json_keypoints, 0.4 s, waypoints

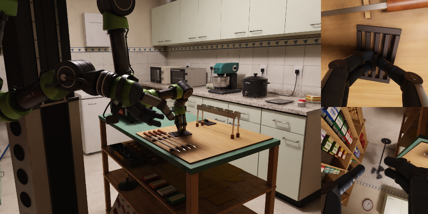R 439 -82 289, 53 59 -60, -84 41 -34, 34, tips 0 -26 146, 12 25 147, -12 25 147. L 199 586 38, 9 -8 -99, -75 65 -12, 2, tips 0 10 144, 12 -9 146, -12 -9 146. Base. Camera 717 -621 440, -46 87 -20, 89 46 -2
{"right": {"points": [374.5, -153.4, 360.7, 461.4, -93.2, 297.8, 416.1, -71.0, 279.4], "thumb": [0.0, -25.9, 145.6], "index": [11.5, 24.9, 146.5], "middle": [-11.5, 24.9, 146.6]}, "left": {"points": [188.8, 595.3, 156.8, 191.0, 593.0, 36.4, 207.2, 578.9, 38.9], "thumb": [0.0, 9.8, 143.8], "index": [11.5, -9.0, 145.9], "middle": [-11.5, -8.8, 146.1]}, "base": [0.0, 0.0, 0.000]}

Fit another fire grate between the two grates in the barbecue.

{"right": {"points": [374.4, -153.8, 360.7, 461.2, -93.6, 297.8, 416.0, -71.5, 279.4], "thumb": [0.0, -25.9, 145.5], "index": [11.5, 25.0, 146.5], "middle": [-11.5, 24.8, 146.9]}, "left": {"points": [186.4, 595.5, 277.8, 189.6, 594.2, 157.5, 204.6, 581.2, 159.7], "thumb": [0.0, -13.9, 129.9], "index": [11.5, 11.1, 135.9], "middle": [-11.5, 11.7, 135.7]}, "base": [0.1, 0.0, 0.000]}
